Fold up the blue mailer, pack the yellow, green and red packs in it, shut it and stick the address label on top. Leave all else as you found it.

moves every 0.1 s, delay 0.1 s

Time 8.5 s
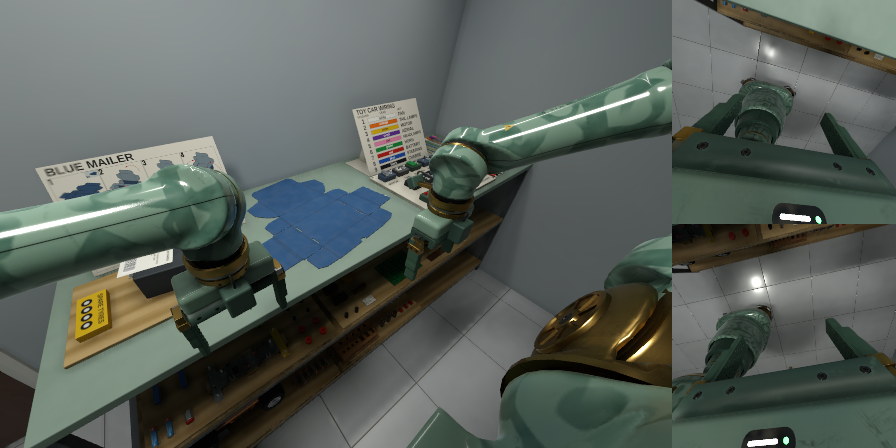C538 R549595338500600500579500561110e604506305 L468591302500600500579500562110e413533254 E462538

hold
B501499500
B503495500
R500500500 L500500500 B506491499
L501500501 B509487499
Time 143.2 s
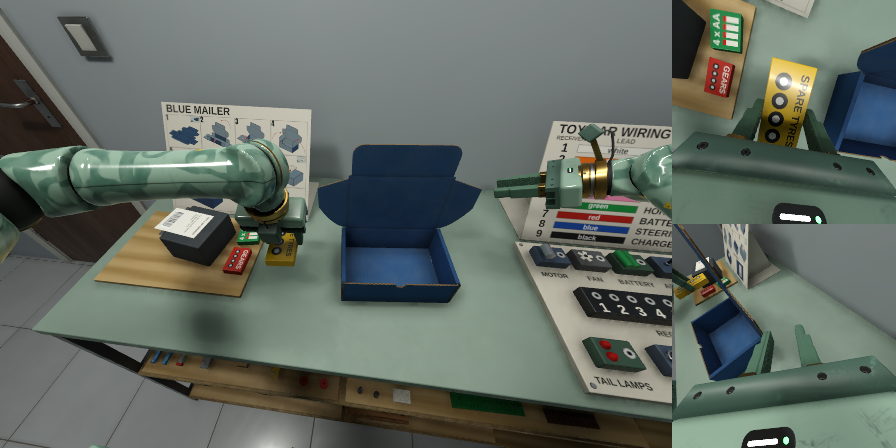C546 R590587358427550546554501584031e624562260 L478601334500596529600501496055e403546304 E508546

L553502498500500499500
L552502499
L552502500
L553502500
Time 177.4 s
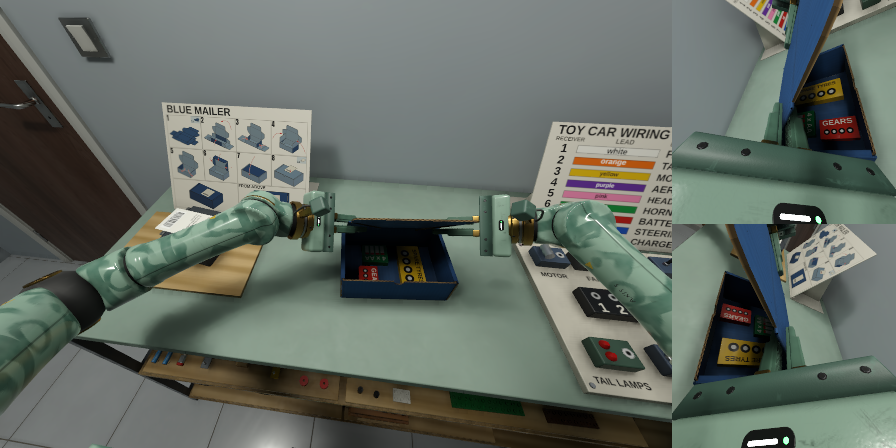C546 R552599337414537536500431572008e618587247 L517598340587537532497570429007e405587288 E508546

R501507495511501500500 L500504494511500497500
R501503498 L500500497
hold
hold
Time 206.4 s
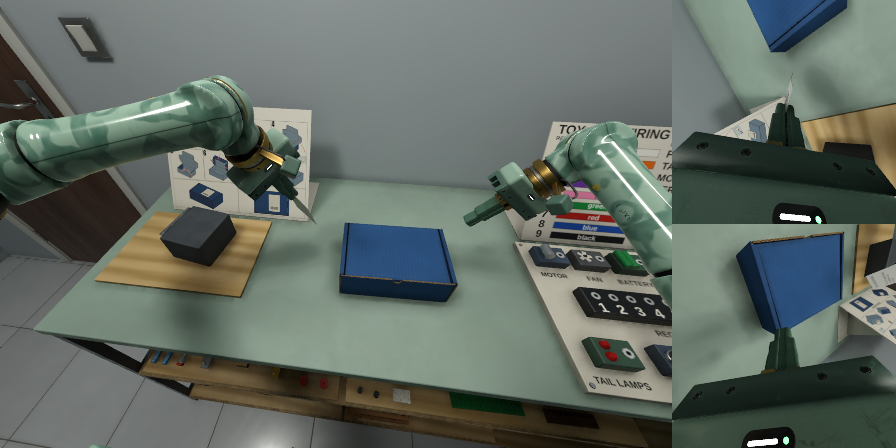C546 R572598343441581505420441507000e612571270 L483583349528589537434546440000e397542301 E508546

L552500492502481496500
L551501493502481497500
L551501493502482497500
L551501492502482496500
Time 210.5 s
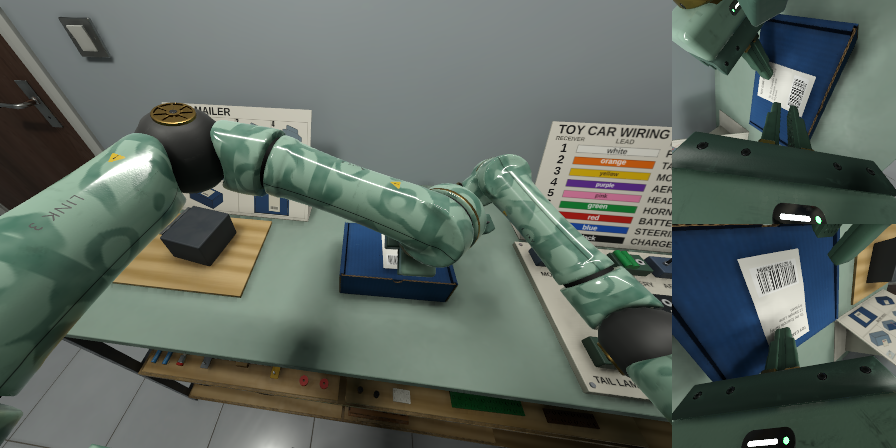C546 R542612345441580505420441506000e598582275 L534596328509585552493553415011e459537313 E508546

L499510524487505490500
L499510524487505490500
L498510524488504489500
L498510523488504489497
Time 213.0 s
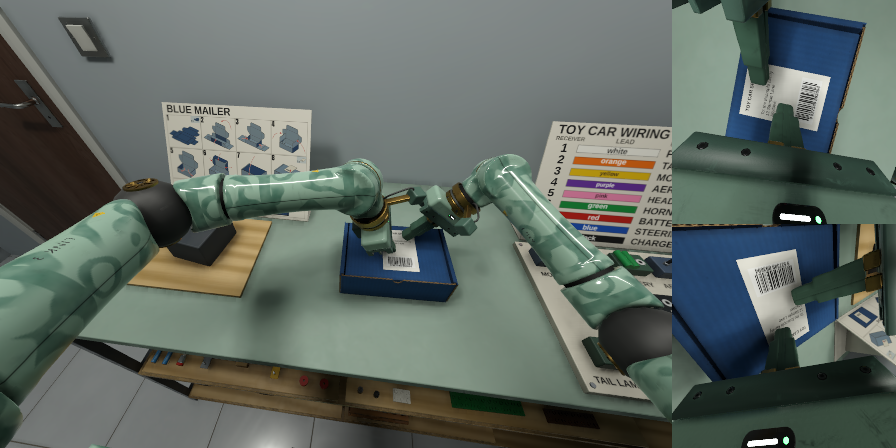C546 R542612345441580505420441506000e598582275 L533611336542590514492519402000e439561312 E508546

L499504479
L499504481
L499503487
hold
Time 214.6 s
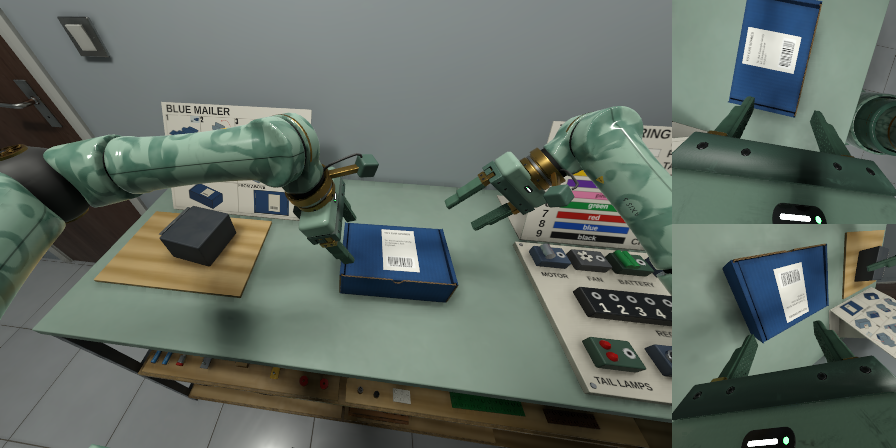C546 R568590339441580505420441507080e615568269 L506588325542590512491518402080e411546308 E508546

R513494497 L487493499499500500500
R504498499
hold
hold
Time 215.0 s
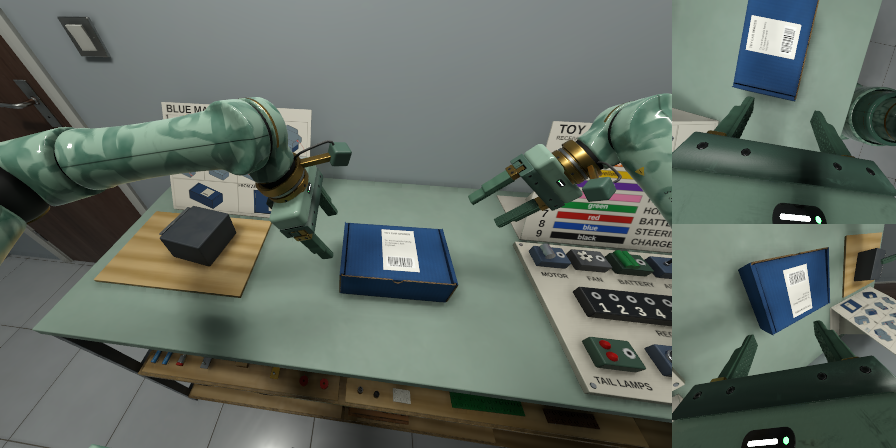C546 R574586337441580505420440507080e618566267 L500585324542590512491517402080e405544305 E508546

hold
hold
L499500499
hold
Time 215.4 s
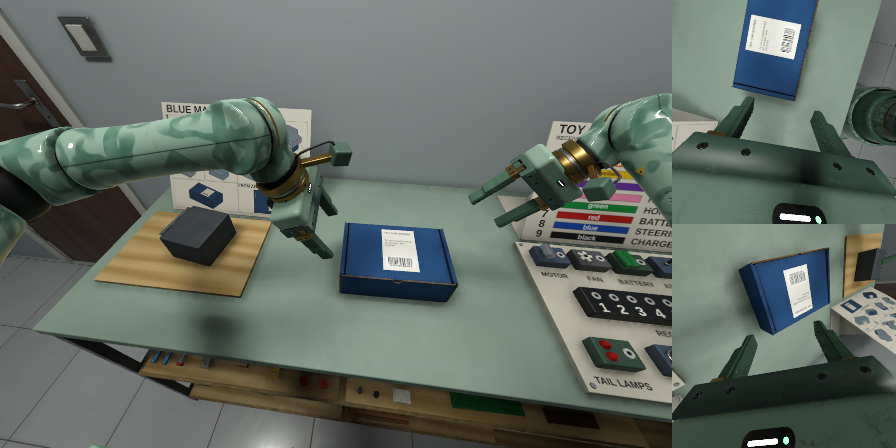C546 R574586337441580505420441507080e618566267 L500585324542590512491517402080e405544305 E508546

hold
hold
hold
hold
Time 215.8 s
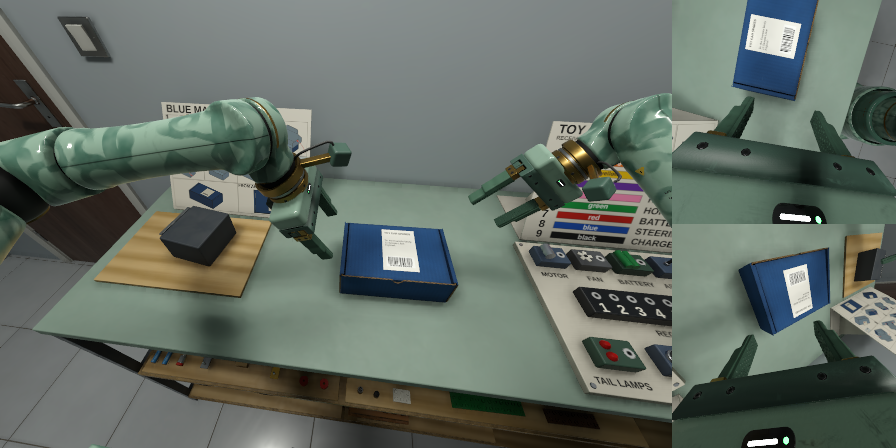C546 R574586337441580505420441507080e618566267 L499585324542590512491517402080e405544305 E508546

done
